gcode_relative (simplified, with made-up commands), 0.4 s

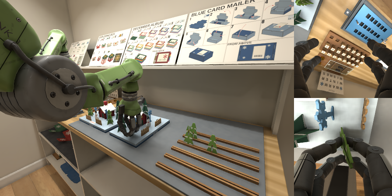R 385 -57 58, -1 12 -99, 3 -99 -12, 0, tips 19 -5 145, 18 6 146, -18 5 145, -18 -4 145. L 412 466 235, 16 13 -98, -53 85 2, 85, tips 18 50 147, 18 -51 146, -18 -51 146, -18 51 146. Base. Camera 36 -446 348, 75 61 -27, 62 -78 -5

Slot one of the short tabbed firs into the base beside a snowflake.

T1 G91 G1 X0.6 Y8.2 Z-2.2 A-6.8 B0.1 C0.1 S0.0
T2 G91 G1 X0.0 Y0.0 Z0.0 A0.0 B0.0 C0.0 S84.5
